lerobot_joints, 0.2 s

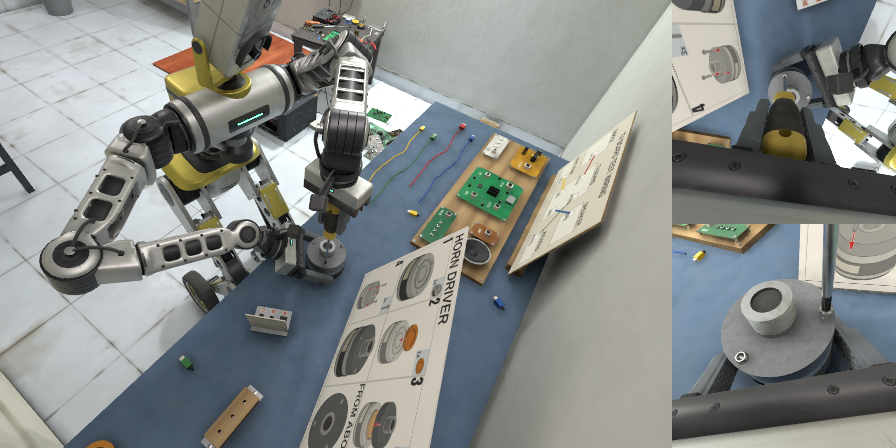R joints 83 56 -101 129 -151 31 56, 439 -52 805, 56 66 -50, 76 -65 -1, 92. L joints 130 -14 -120 46 -35 93 148, 465 -80 993, 0 0 -100, -99 -14 0, 33. Torso joints 239. Base. Camera 749 -440 1538, -39 51 -77, 71 69 10
{"right_j1.pos": 83.2, "right_j2.pos": 55.8, "right_j3.pos": -101.4, "right_j4.pos": 129.2, "right_j5.pos": -150.7, "right_j6.pos": 30.6, "right_j7.pos": 56.3, "right_grip.pos": 84, "left_j1.pos": 129.9, "left_j2.pos": -14.0, "left_j3.pos": -120.3, "left_j4.pos": 45.8, "left_j5.pos": -35.5, "left_j6.pos": 93.5, "left_j7.pos": 148.4, "left_grip.pos": 30, "t1.pos": 239.2, "forward.pos": 0.0, "left.pos": 0.0, "turn_left.pos": 0.0}

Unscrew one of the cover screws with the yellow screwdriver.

{"right_j1.pos": 83.2, "right_j2.pos": 55.6, "right_j3.pos": -101.4, "right_j4.pos": 129.1, "right_j5.pos": -150.7, "right_j6.pos": 30.6, "right_j7.pos": 56.3, "right_grip.pos": 80, "left_j1.pos": 130.6, "left_j2.pos": -14.4, "left_j3.pos": -121.2, "left_j4.pos": 45.0, "left_j5.pos": -34.3, "left_j6.pos": 93.9, "left_j7.pos": 154.8, "left_grip.pos": 16, "t1.pos": 239.0, "forward.pos": 0.0, "left.pos": 0.0, "turn_left.pos": 0.0}
